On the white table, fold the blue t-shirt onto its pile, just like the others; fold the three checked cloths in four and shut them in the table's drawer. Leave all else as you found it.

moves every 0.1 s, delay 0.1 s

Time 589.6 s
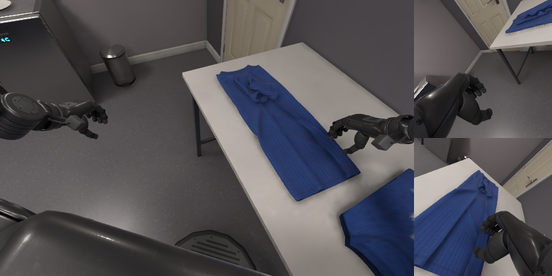C555 R604623328500600500464500593042t515519624i521576625m504575625r487576622l472578609e624594233 L416616339502600509482509402040t515481625i521426625m504426626r488425622l472423609e386504278 E515554

R537511483500485500500t500498500i500501500m500502500
R530517485500488500500i500501500l500501500
R525523486500492500500
R517531488
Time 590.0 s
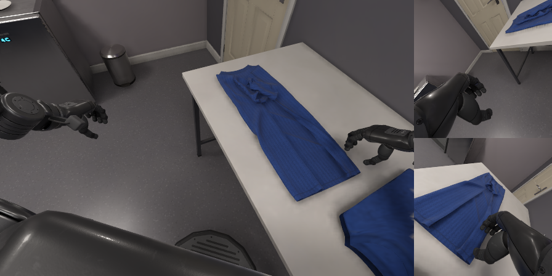C555 R617629322500600500448500585046t515517624i521577625m504577625r487578622l472579609e627590227 L416616339502600509482509402040t515481625i521426625m504426626r488425622l472423609e386504278 E515554

R512534491
R505524495
R502509498
R500500500
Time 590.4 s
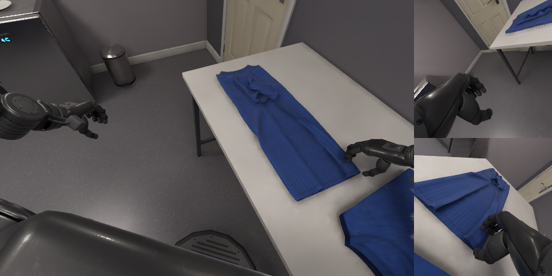C555 R622640319500600500446500584046t515517624i521577625m504578625r487578622l472580609e625593224 L416616339502600509482509402040t515481625i521426625m504426626r488425622l472423609e386504278 E515554

hold
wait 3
R499499501
hold
hold
